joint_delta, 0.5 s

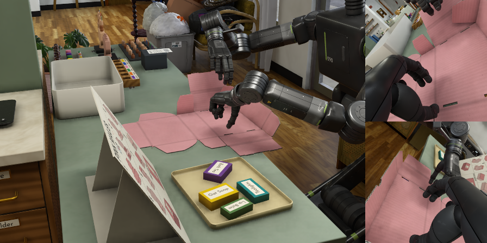R joints 77 30 -46 94 94 -82 -32, 516 -57 133, 5 14 -99, 7 99 14, 71, tips 15 4 124, 24 89 125, 6 90 125, -10 40 67, -21 39 59. L joints 67 37 -44 84 95 -68 -43, 583 121 55, 10 -27 -96, -28 92 -29, 40, tips 15 -19 124, 24 -73 125, 6 -74 125, -10 -40 66, -22 -39 60. Torso joints 184. Base. Camera 1069 1411 636, -24 -89 -39, -96 27 -3

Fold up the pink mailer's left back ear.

R448459438505424535454501t500500500i500500500m500500500r500500500l500500500 L435523612390625506326498t500499500i500500499m500501500r500499500l501500500 B500500500
